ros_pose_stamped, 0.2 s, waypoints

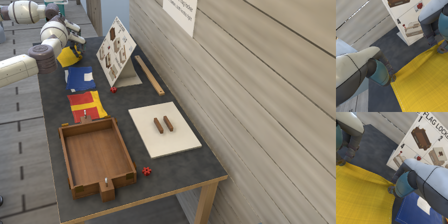R 761 415 36, -2 -1 -100, 100 -2 -2, 0, tips 23 49 152, 25 69 154, 9 56 78. L 764 595 34, 0 -1 -100, -100 2 0, 0, tips 22 -48 152, 25 -68 154, 9 -56 79. Base. Camera 551 -1469 1050, 33 71 -62, 93 -37 7
right_pose: {position: {x: 0.7615, y: 0.4152, z: 0.0356}, orientation: {x: -0.715, y: -0.699, z: 0.011, w: 0.001}}
right_gripper: {position: 0.0000}
right_thumb: {thumb_x: 0.0228, thumb_y: 0.0488, thumb_z: 0.1516}
right_index: {index_x: 0.0252, index_y: 0.0694, index_z: 0.1536}
right_middle: {middle_x: 0.0085, middle_y: 0.0563, middle_z: 0.0781}
left_pose: {position: {x: 0.7638, y: 0.5949, z: 0.0344}, orientation: {x: 0.700, y: -0.714, z: 0.002, w: 0.003}}
left_gripper: {position: 0.0000}
left_thumb: {thumb_x: 0.0223, thumb_y: -0.0481, thumb_z: 0.1518}
left_index: {index_x: 0.0247, index_y: -0.0678, index_z: 0.1542}
left_middle: {middle_x: 0.0090, middle_y: -0.0560, middle_z: 0.0789}
base: {forward: 0.0000, left: 0.0000, turn_left: 0.000}

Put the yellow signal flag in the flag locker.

right_pose: {position: {x: 0.7766, y: 0.4151, z: 0.0227}, orientation: {x: -0.714, y: -0.700, z: 0.005, w: -0.001}}
right_thumb: {thumb_x: 0.0236, thumb_y: 0.0632, thumb_z: 0.1462}
right_index: {index_x: 0.0277, index_y: 0.0532, index_z: 0.1472}
right_middle: {middle_x: 0.0085, middle_y: 0.0563, middle_z: 0.0780}
left_pose: {position: {x: 0.7786, y: 0.5945, z: 0.0207}, orientation: {x: 0.700, y: -0.714, z: 0.004, w: -0.002}}
left_thumb: {thumb_x: 0.0233, thumb_y: -0.0651, thumb_z: 0.1456}
left_index: {index_x: 0.0277, index_y: -0.0499, index_z: 0.1470}
left_middle: {middle_x: 0.0090, middle_y: -0.0554, middle_z: 0.0791}
base: {forward: -0.0003, left: -0.0001, turn_left: 0.000}
